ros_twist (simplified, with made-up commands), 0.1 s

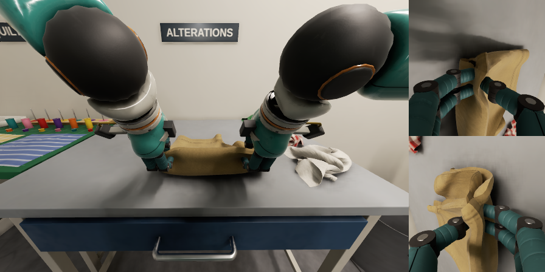R 479 -107 834, 61 0 -79, -79 0 -61, 4, tips 0 -11 144, 12 10 145, -12 11 145. L 480 93 832, 61 1 -79, 79 -1 61, 3, tips 0 11 144, 12 -9 145, -12 -9 145. Base. Head 0 23. Camera 196 0 1002, 92 0 -39, 0 -100 0

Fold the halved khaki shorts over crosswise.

right_twist: {linear: {x: -0.067, y: 0.000, z: -0.044}, angular: {x: 0.00, y: -0.07, z: 0.00}}
right_gripper: {position: 0.000}
right_thumb: {thumb_x: 0.000, thumb_y: 0.000, thumb_z: 0.000}
right_index: {index_x: 0.000, index_y: 0.000, index_z: 0.000}
right_middle: {middle_x: 0.000, middle_y: 0.000, middle_z: 0.000}
left_twist: {linear: {x: -0.071, y: 0.000, z: -0.036}, angular: {x: 0.03, y: -0.11, z: -0.02}}
left_gripper: {position: 0.000}
left_thumb: {thumb_x: 0.000, thumb_y: 0.000, thumb_z: 0.000}
left_index: {index_x: 0.000, index_y: 0.000, index_z: 0.000}
left_middle: {middle_x: 0.000, middle_y: 0.000, middle_z: 0.000}
cmd_vel: {linear: {x: 0.000, y: 0.000}, angular: {z: 0.00}}
head: {pan: 0.00, tilt: 0.00}
